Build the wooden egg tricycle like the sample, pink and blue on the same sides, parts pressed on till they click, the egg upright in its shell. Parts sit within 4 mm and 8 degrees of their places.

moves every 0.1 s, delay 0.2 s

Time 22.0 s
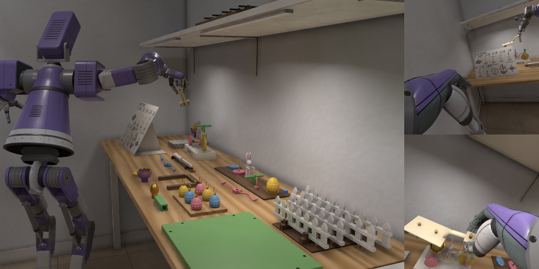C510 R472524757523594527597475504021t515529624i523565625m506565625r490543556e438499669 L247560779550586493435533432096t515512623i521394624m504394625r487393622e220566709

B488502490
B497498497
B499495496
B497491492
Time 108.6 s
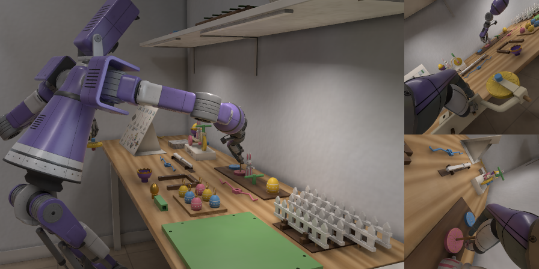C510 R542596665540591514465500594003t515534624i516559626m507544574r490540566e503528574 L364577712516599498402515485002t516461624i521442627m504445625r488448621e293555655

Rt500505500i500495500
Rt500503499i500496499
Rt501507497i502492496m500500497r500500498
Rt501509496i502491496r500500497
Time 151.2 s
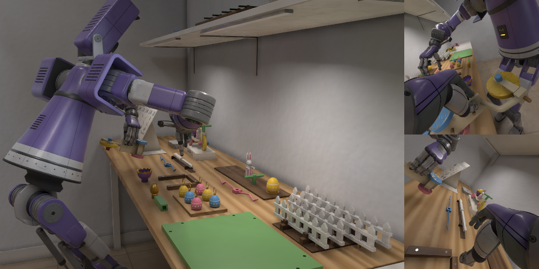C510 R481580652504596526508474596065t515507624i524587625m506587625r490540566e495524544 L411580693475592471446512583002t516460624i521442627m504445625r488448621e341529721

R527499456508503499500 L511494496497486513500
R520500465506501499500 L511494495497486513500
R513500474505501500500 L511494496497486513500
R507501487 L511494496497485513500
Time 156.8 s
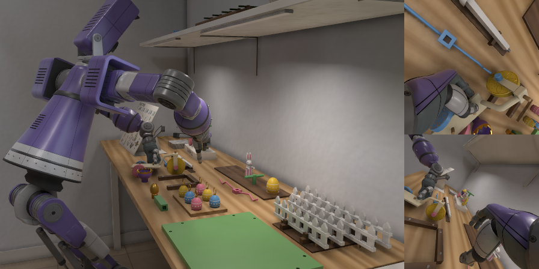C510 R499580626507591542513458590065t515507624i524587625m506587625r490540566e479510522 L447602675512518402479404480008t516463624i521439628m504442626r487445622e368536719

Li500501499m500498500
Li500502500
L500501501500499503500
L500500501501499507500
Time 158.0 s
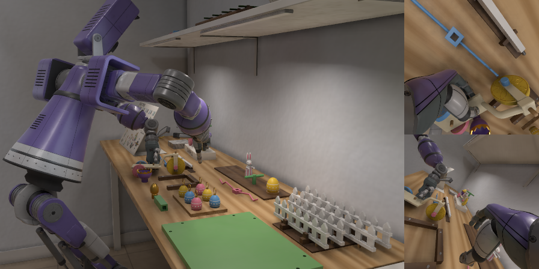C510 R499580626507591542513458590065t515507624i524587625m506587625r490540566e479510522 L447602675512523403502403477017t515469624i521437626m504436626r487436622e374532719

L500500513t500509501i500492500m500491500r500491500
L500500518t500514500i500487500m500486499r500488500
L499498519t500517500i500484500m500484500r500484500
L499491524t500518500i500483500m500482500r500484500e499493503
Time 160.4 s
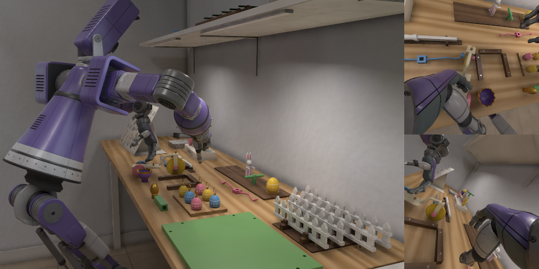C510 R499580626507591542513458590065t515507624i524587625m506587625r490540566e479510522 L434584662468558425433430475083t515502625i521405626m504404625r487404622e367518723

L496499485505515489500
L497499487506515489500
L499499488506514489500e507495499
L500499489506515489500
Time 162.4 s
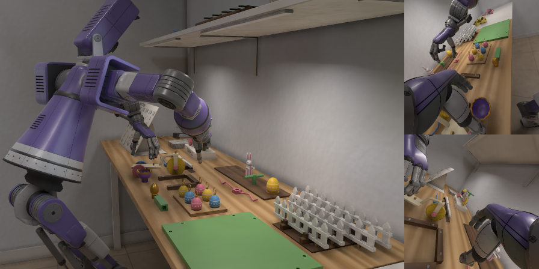C510 R499580626507591542513458590065t515507624i524587625m506587625r490540566e479510522 L437584647489599492414495551083t515502625i521405626m504404625r487404622e378515721

L502500498503507495500
hold
L500500499500501499500
hold
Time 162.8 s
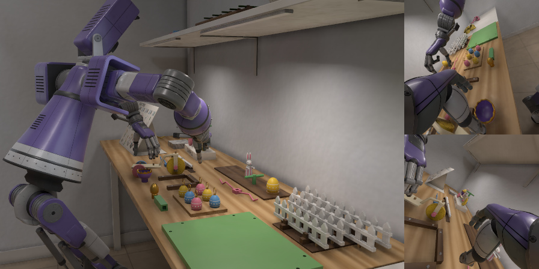C510 R499580626507591542513458590065t515507624i524587625m506587625r490540566e479510522 L438584646499600499423500563083t515502625i521405626m504404625r487404622e379515721

hold
hold
Lt500501500i500498500r500502500
Lt500504500i501495500m501497501r500518497
Lt500507499i502492499m502493500r501546480
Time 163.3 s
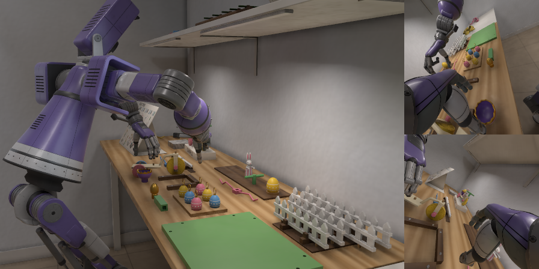C510 R499580626507591542513458590065t515507624i524587625m506587625r490540566e479510522 L438584645500600499423500564083t515502625i521404626m504404625r487404622e379515721

Lt500508498i502492498m502491500r503551456
Li502495499m501493500r503532451
Lm501496500r502510470
hold
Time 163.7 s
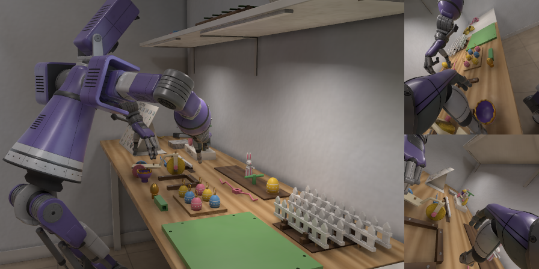C510 R499580626507591542513458590065t515507624i524587625m506587625r490540566e479510522 L438584646500600499423500564096t515510624i523396624m506396626r489457589e379515721

Lr500500495
hold
hold
hold
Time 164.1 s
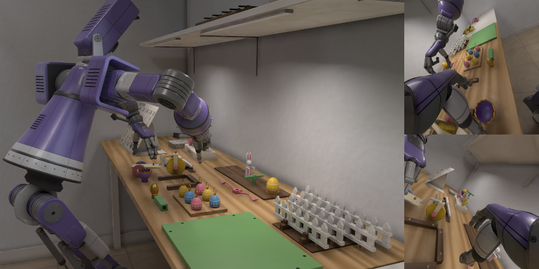C510 R499580626507591542513458590065t515507624i524587625m506587625r490540566e479510522 L438584646500600499423500564096t515512623i524394624m507394626r490460568e379515721

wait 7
Lt500491502i500503501m500503500
Lt500490502i500509501m500509500
Lt500493502i500503501m500501500
Lt500486501i500504501m500505500r500500498
Lt500498500i500503500r500500499
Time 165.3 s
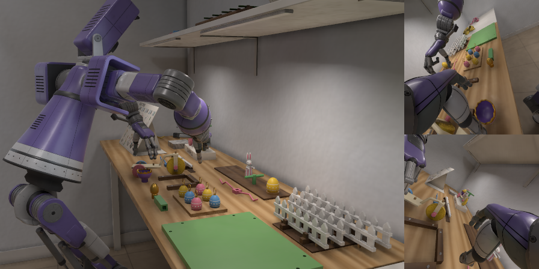C510 R499580626507591542513458590065t515507624i524587625m506587625r490540566e479510522 L438584646500600499423500564092t515505624i524399626m506398626r490460566e379515721

Lt500501499i500503500r500500501
Li500501499m500503500r500500501
Lt500497500i500499500
L500502500t500484501i499506501m500508500r500500497
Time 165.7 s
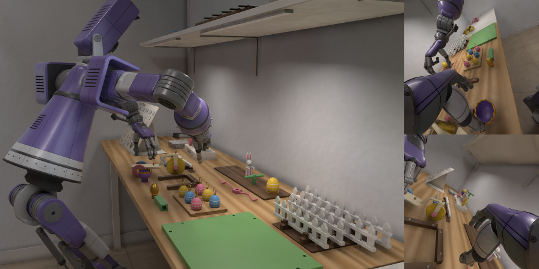C510 R499580626507591542513458590065t515507624i524587625m506587625r490540566e479510522 L438584646500600499423500564081t515499625i524404626m506402626r490460566e379515721

L500511500t500498500i500501500m500501500r500500499
L500522500501500500500t500506499r500500501
L500531500
L500535500r500500501e502523496
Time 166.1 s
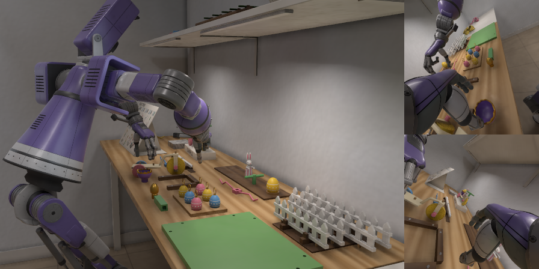C510 R499580626507591542513458590065t515507624i524587625m506587625r490540566e479510522 L438586646500600499423500564069t515491625i523407626m506408626r490460564e379517721

L500531500
L500523500t500501500
L500512500
hold
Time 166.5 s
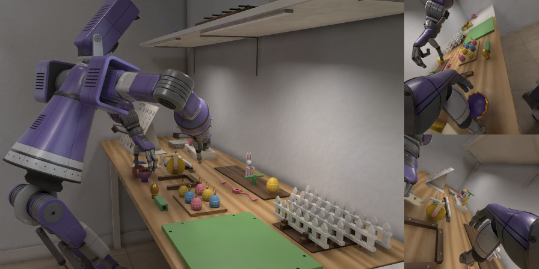C510 R499580626507591542513458590065t515507624i524587625m506587625r490540566e479510522 L438600645500600500423500564081t515501624i524404626m506405626r490460566e379527719

hold
Lt500499500i500499500
Lt500494500i500503500m500505500
hold
Lt500494500m500505500
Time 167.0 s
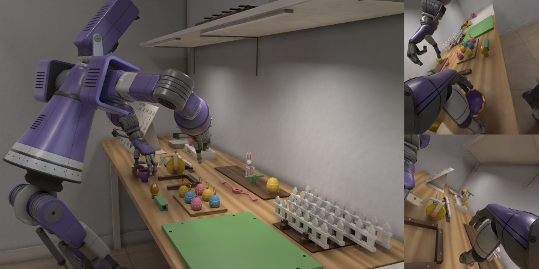C510 R499580626507591542513458590065t515507624i524587625m506587625r490540566e479510522 L438602646500600500423500564080t515500624i524404626m506406626r490460566e379528719

Lt500495500i500503500m500505500
Lt500495500i500503500m500505500
Lt500495500i500503500m500505500
Lt500495500i500503500m500505500
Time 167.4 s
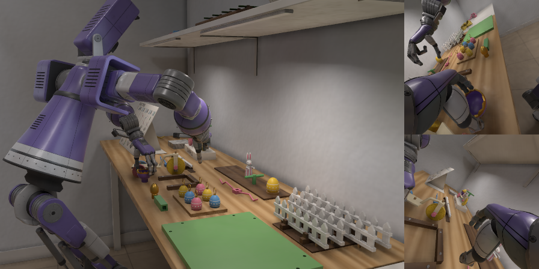C510 R499580626507591542513458590065t515507624i524587625m506587625r490540566e479510522 L438602646500600500423500564068t515494624i524408626m506412626r490460566e379528719

Lt500495500i500503500m500505500
Lt500496500i500503500m500505500
Lt500501500i500503500m500500499
Li500503500
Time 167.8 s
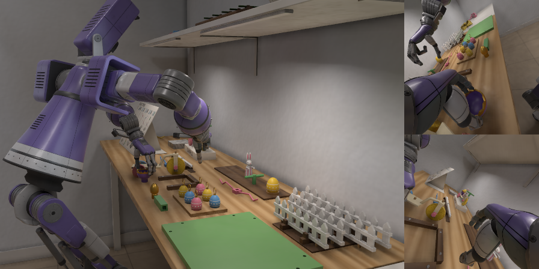C510 R499580626507591542513458590065t515507624i524587625m506587625r490540566e479510522 L438602646500600500423500564059t515489624i524413626m506417626r490460566e379528719

Li500504500
Li500504500
Li500504499
Lt500498500i500499499
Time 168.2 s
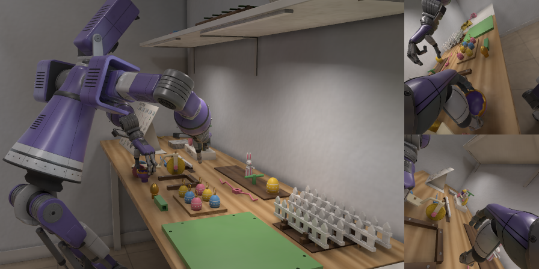C510 R499580626507591542513458590065t515507624i524587625m506587625r490540566e479510522 L438602646500600500423500564059t515490624i524416626m506416625r490460566e379528719

Lt500491500i500501500m500503500r500500499
Lt501484499i500505500m500506500r500500497
Lt501482498i499509500m500508499
Lt501484498m500509498r500500497
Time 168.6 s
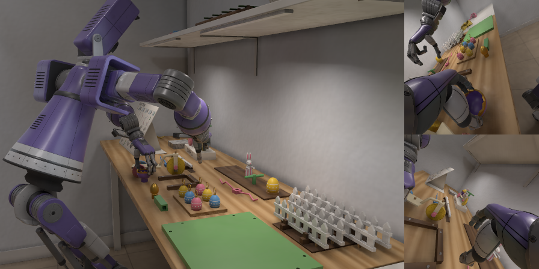C510 R499580626507591542513458590065t515507624i524587625m506587625r490540566e479510522 L438602646500600500423500564057t515488624i524416625m506417625r490460566e379528719

Lt501483498i499511499m500511498r500500497
Lr500500497
Lr500500497
Lm500509499r500499497
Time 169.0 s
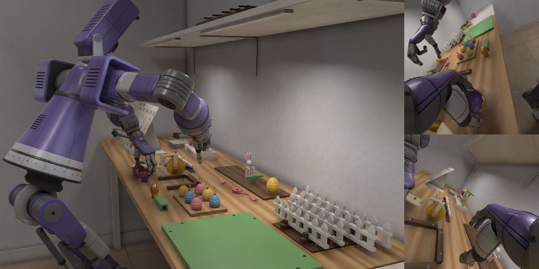C510 R499580626507591542513458590065t515507624i524587625m506587625r490540566e479510522 L438602646500600500423500564055t515487624i524418625m506418625r490460561e379528719

L500494500
L500485500
L499473503500502500500r500499498
L497464507500504500500
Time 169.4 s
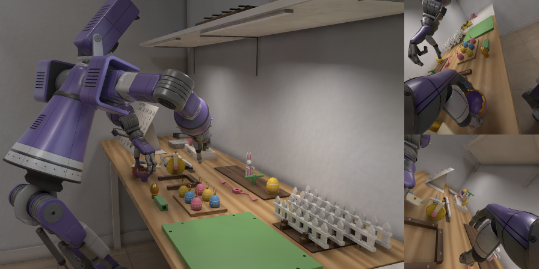C510 R499580626507591542513458590065t515507624i524587625m506587625r490540566e479510522 L438600646500600500423500564055t515488625i524418625m506418625r490459558e379528719

L495462514500509500500
L492470521500514501500r500499499
L491480526500516501500
L492486529500517500500
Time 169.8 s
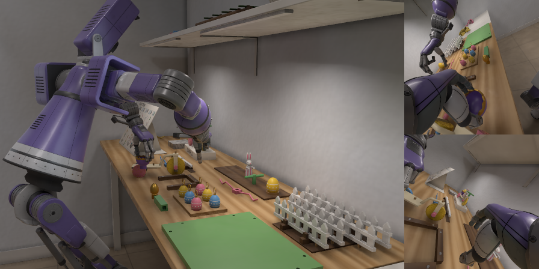C510 R499580626507591542513458590065t515507624i524587625m506587625r490540566e479510522 L437586649500600501429500571055t516488625i524418625m506418625r490458556e377514721

L492491529500517500500
L491492529500517500500
L491495526500517500500
L492499524500516500500
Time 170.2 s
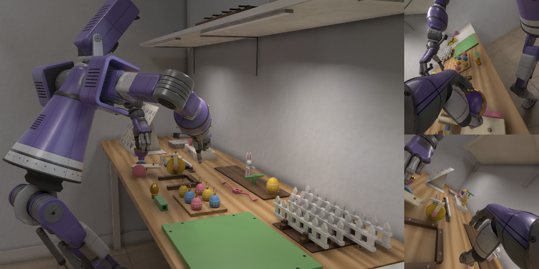C510 R499580626507591542513458590065t515507624i524587625m506587625r490540566e479510522 L433581661501600501448500585055t515488625i524418625m506418625r490457556e370500722

L494507517500512500500
L497514509
L499514502e503505500
hold
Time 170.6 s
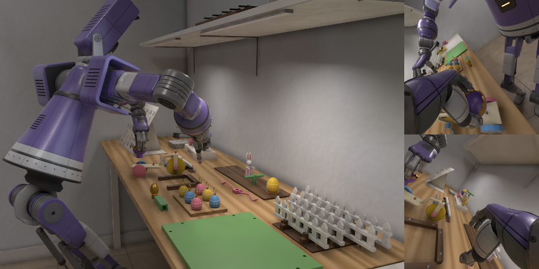C510 R499580626507591542513458590065t515507624i524587625m506587625r490540566e479510522 L430582670501600500465500594055t515488625i524418625m506418625r490457556e363506724

hold
hold
L501504501
L501507501
L500508500
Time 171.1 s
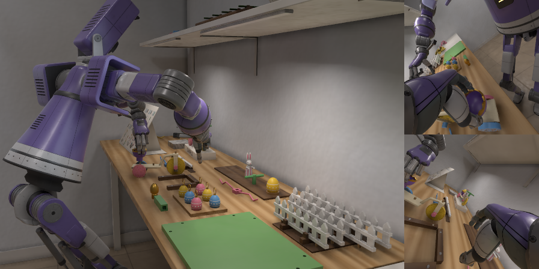C510 R499580626507591542513458590065t515507624i524587625m506587625r490540566e479510522 L430584670501600500465500594055t515488625i524418625m506418625r490457556e364507724

L500506500
L500505500
L500504500
hold
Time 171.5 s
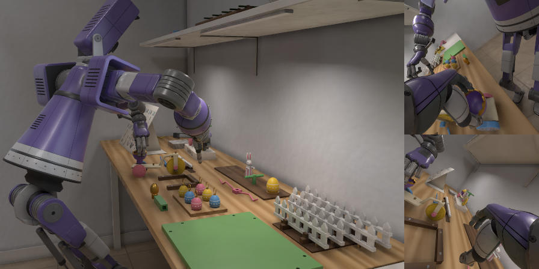C510 R499580626507591542513458590065t515507624i524587625m506587625r490540566e479510522 L430587670501600500465500594055t515488625i524418625m506418625r490457556e365509724

hold
hold
L500503500t500491499i499505500m500505499
L500505500t501500500i500501500m500501500
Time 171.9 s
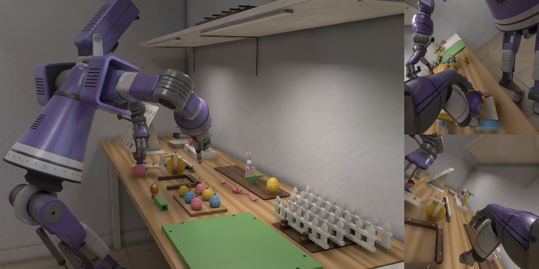C510 R499580626507591542513458590065t515507624i524587625m506587625r490540566e479510522 L430588670501600501465500594055t515488625i524418625m506418625r490457556e365510724

L500504500t500501500i500499500m500499500
Lt500501500i500498500m500498500
L500495500t500501500i500497500m500497500
L500489500t500502500i500497500m500497500
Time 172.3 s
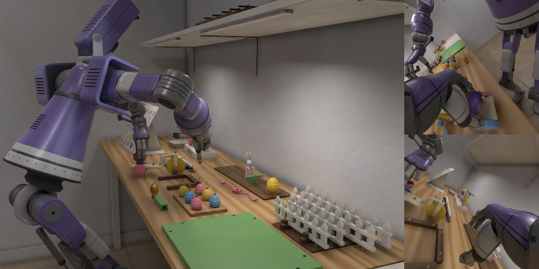C510 R499580626507591542513458590065t515507624i524587625m506587625r490540566e479510522 L430590670501600500465500594058t516490624i524417625m506417625r490457556e365511724

L500487500500501501500t500507500i500494500m500493500r500501504
L500490499m500495500r500502506
L500494499t499504500r500503507
Lr500501505
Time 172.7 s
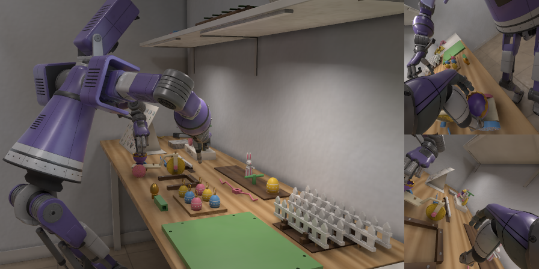C510 R499580626507591542513458590065t515507624i524587625m506587625r490540566e479510522 L430586670500600501466500594068t516494625i524411625m506411625r490458558e364509724

Lr500500504
hold
Lt500498500i500503500m500503500r500500502
L500501500499499500500t500492500i500509500m500508500
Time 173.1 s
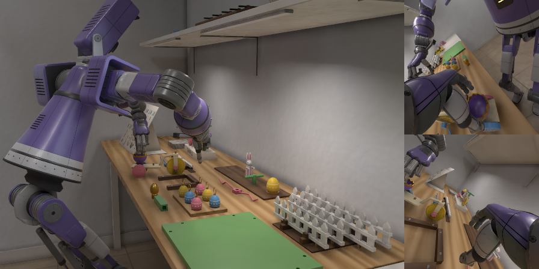C510 R499580626507591542513458590065t515507624i524587625m506587625r490540566e479510522 L430585670500600501466500594072t515497625i524409625m506410625r490460565e364508724

Lt500489500i500512500m500512500
L499500500t500498500i500501500m500502500
Lt501488499i499506500m500506499r500500499e500497500
Lt500499500i500503500m500503500r500501500
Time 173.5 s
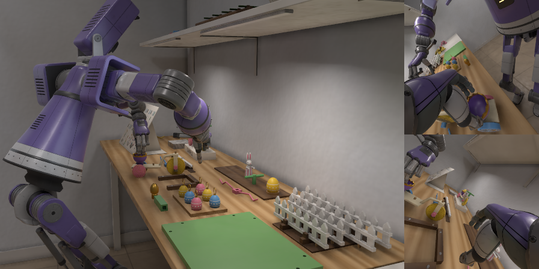C510 R499580626507591542513458590065t515507624i524587625m506587625r490540566e479510522 L430585670500600500465500594054t515488625i524419625m506419625r490460566e364509724

Lt500497500i500505500m500504500r500501500
Lt500487498i500507499m500507499r500500499
L500501500t502470492i499514497m499514496r500500497
L500503500t500502500i500499500m500499500r500499500
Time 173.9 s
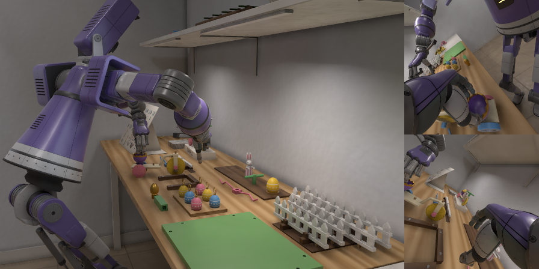C510 R499580626507591542513458590065t515507624i524587625m506587625r490540566e479510522 L430585670500600500465500594043t515482624i524424625m506424625r490460566e364508724

L500505500
L500506501r500500502
L500507501i500495501m500497501
L499509502t499509501
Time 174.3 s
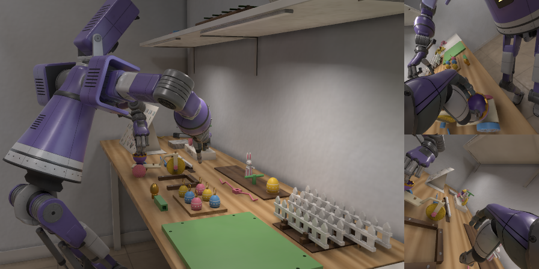C510 R499580626507591542513458590065t515507624i524587625m506587625r490540566e479510522 L430586669500600499465501594036t516477623i524427625m506425624r490460565e364509724

L499511502t499510501i500494501m500497501
L499513502t499511501i500493501
L499514502t499512501
L498514503t499514501i501492501m500496501
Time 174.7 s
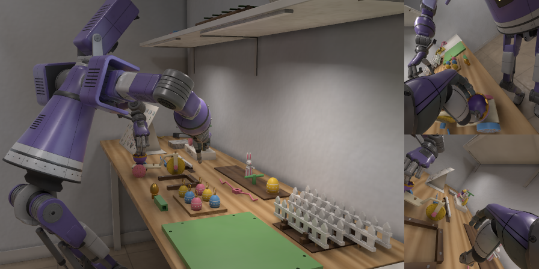C510 R499580626507591542513458590065t515507624i524587625m506587625r490540566e479510522 L430586669501600499465501594037t515477623i523426625m506424624r490460566e364509724

Lt499515502m500496502
Lt499516501i501491501m500495502
Lt499517501i501490502
Lt499519501
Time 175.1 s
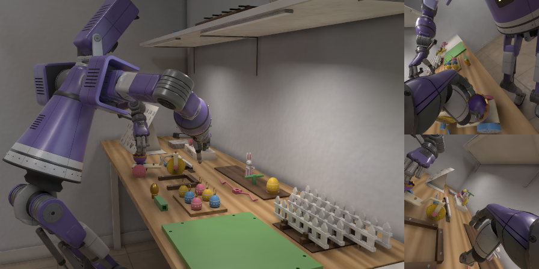C510 R499580626507591542513458590065t515507624i524587625m506587625r490540566e479510522 L430586669501600498465502594037t515478624i523426624m506424624r490460566e364510724

Lt499520501i501489502m501494503
L498513503t500522501i501487502m501493503
L498505502t500529499i501480501m501486502
L498497501t500538497i501471499m500478501e501492500
L499495500t500535494i500483498
Lt500503499i500500499m499496498
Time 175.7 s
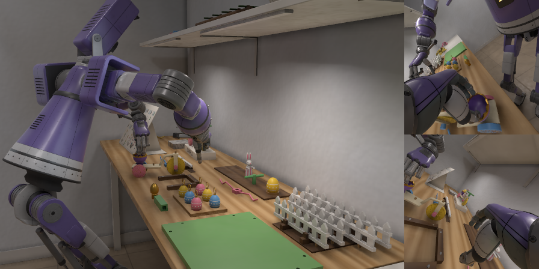C510 R499580626507591542513458590065t515507624i524587625m506587625r490540566e479510522 L430587670500600499465501594066t515495625i524412626m507416627r490460566e364509724

L500499500t500486502i500508500m500504499
Lt500483503
Li500503500
Lt500496501m500501500
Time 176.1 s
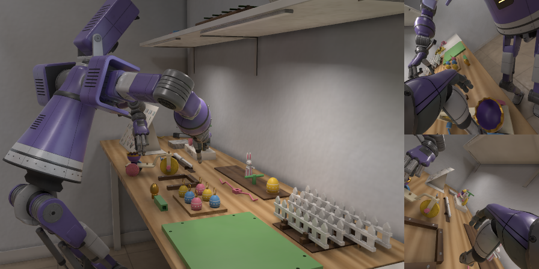C510 R499580626507591542513458590065t515507624i524587625m506587625r490540566e479510522 L430585670500600500465500594086t515507623i524406625m506407625r490460566e364508724

hold
Lt500499500
hold
hold
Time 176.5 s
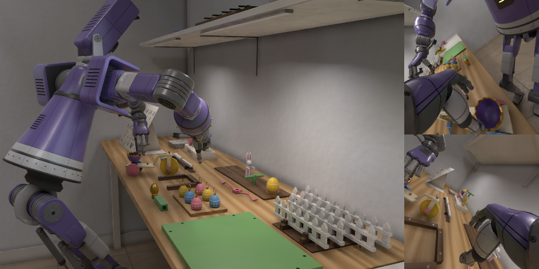C510 R499580626507591542513458590065t515507624i524587625m506587625r490540566e479510522 L430585670500600500465500594074t515498624i524409625m506409625r490460566e364508724

hold
L486505509
L475509517
L477512515
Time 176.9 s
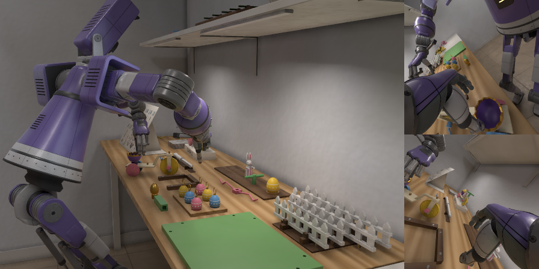C510 R499580626507591542513458590065t515507624i524587625m506587625r490540566e479510522 L430585670500600500465500594073t515497624i524409625m506409625r490460566e362508724

L491511506
L500508500
hold
hold
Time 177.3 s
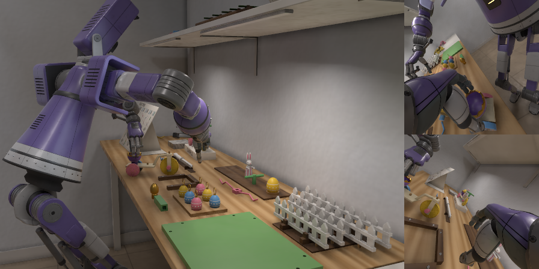C510 R498579626507591542513458590065t515507624i524587625m506587625r490540566e479510522 L423589675500600499465501594073t515497624i524409625m506409625r490460566e355511724

hold
hold
L500500500t500494500i500507500m500505500
hold
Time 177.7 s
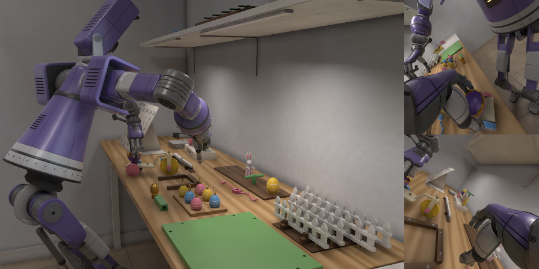C510 R499580626507591542513458590065t515507624i524587625m506587625r490540566e479510522 L423590675500600500465500594073t515497624i524409625m506409625r490460566e356511724

Lt500494500i500507500m500505500
Lt500495500i500506500m500505500
Lt500495500i500506500m500505500
Lt500496500i499500500m500505500
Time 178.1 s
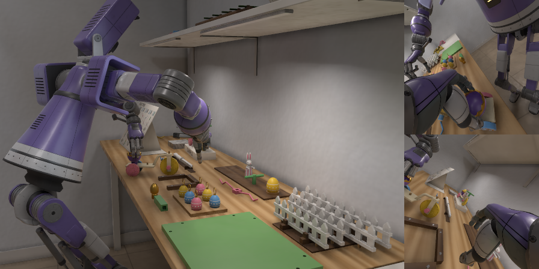C510 R499580626507591542513458590065t515507624i524587625m506587625r490540566e479510522 L423590675500600500465500594059t515490624i524417625m506415625r490460566e356511724

Lt500499500i499501500m500501500
Lt500492500i499504500m500503499r500500499
Lt501486499i500508500m500506499r500500497
Lt501482498i499509499m500508498
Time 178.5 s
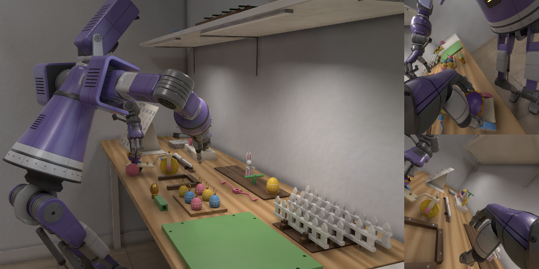C510 R499580626507591542513458590065t515507624i524587625m506587625r490540566e479510522 L423590675500600500465500594057t515490624i524418625m506417625r490460566e356511724

Lr500500497
Lt501482497i499510499m500510498r500500497
Lt501482498m500509499r500500497
Lr500500497
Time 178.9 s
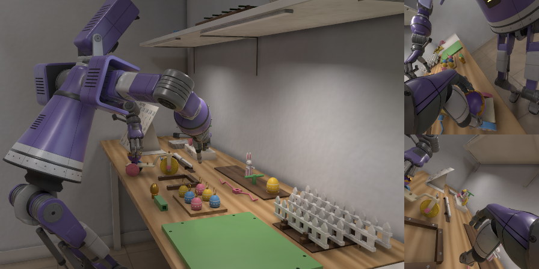C510 R499580626507591542513458590065t515507624i524587625m506587625r490540566e479510522 L423590675500600500465500594054t515488624i524419625m506418625r490460562e356511724

L500499500
L500498500r500499497
L500497500
L500497500
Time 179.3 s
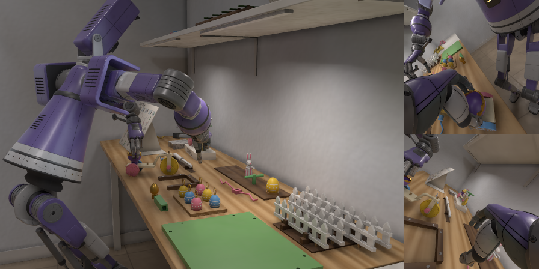C510 R499580626507591542513458590065t515507624i524587625m506587625r490540566e479510522 L423590675500600500465500594054t515488624i524419625m506418625r490460559e356511724

L500497500r500499499
Le502495500
hold
Lr500499499
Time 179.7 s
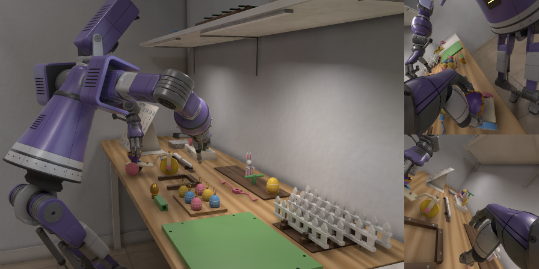C510 R499580626507591542513458590065t515507624i524587625m506587625r490540566e479510522 L423589675500600500465500594054t515488624i524419625m506418625r490458557e356511724

hold
hold
L500502500
L500504500
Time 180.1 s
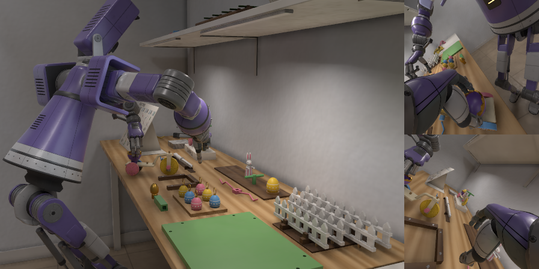C510 R499580626507591542513458590065t515507624i524587625m506587625r490540566e479510522 L423589675500600500465500594054t515488624i524419625m506418625r490457556e356510724

L500504500
hold
hold
hold
